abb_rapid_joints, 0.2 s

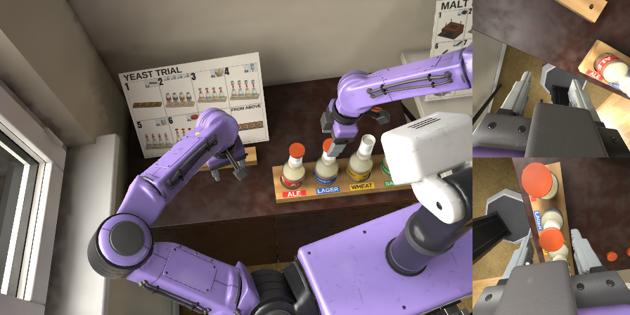R joints 157 11 35 119 -9 -49 -18, 408 -51 249, 5 16 -99, 97 -26 1, 60. L joints 143 47 38 118 -40 -82 74, 441 220 227, 0 0 -100, 0 -100 0, 60. Torso joints 746. Base. Camera -49 258 1193, 47 -6 -88, -33 -94 -11
T_ROB_R: MoveAbsJ [157.4,10.5,34.8,119.1,-9.0,-48.6,-17.8], vmax, fine, tool0;
T_ROB_R: g_MoveTo 60.5;
T_ROB_L: MoveAbsJ [142.9,47.1,38.0,118.2,-39.7,-81.6,73.6], vmax, fine, tool0;
T_ROB_L: g_MoveTo 60.0;
Set_torso [746.5];
Set_base [0.0,0.0,0.0];

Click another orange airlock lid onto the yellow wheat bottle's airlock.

T_ROB_R: MoveAbsJ [158.6,13.3,32.3,116.3,-7.8,-56.1,-19.0], vmax, fine, tool0;
T_ROB_L: MoveAbsJ [142.7,46.9,38.1,118.0,-39.6,-81.5,73.5], vmax, fine, tool0;
